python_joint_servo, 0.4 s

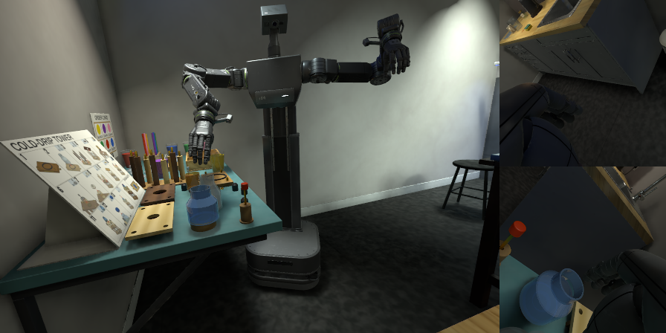R joints 91 24 -119 66 61 -31 50, 702 -143 904, 15 -8 -99, 95 30 12, 81, tips 13 -10 103, 18 89 104, 3 90 105, -11 90 102, -24 88 86. L joints -66 70 94 126 89 -81 16, 354 445 1129, 0 0 -100, -100 0 0, 81, tips 13 10 103, 18 -89 104, 3 -90 105, -11 -90 102, -24 -88 86. Torso joints 743. Base. Camera 1310 140 1032, -94 -23 -24, -22 97 -7
right.servo_j([1.581, 0.423, -2.079, 1.151, 1.062, -0.533, 0.870])
right.gripper.move(0.081)
right.move_thumb(0.013, -0.010, 0.103)
right.move_index(0.018, 0.089, 0.104)
right.move_middle(0.003, 0.090, 0.105)
right.move_ring(-0.011, 0.090, 0.102)
right.move_little(-0.024, 0.088, 0.086)
left.servo_j([-1.145, 1.223, 1.637, 2.194, 1.550, -1.412, 0.280])
left.gripper.move(0.081)
left.move_thumb(0.013, 0.010, 0.103)
left.move_index(0.018, -0.089, 0.104)
left.move_middle(0.003, -0.090, 0.105)
left.move_ring(-0.011, -0.090, 0.102)
left.move_little(-0.024, -0.088, 0.086)
torso.move(0.743)
base.move(0.000, 0.000, 0.000)

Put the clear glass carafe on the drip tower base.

right.servo_j([1.547, 0.428, -2.082, 1.126, 1.180, -0.621, 0.997])
left.servo_j([-1.147, 1.221, 1.632, 2.196, 1.547, -1.406, 0.279])
torso.move(0.744)
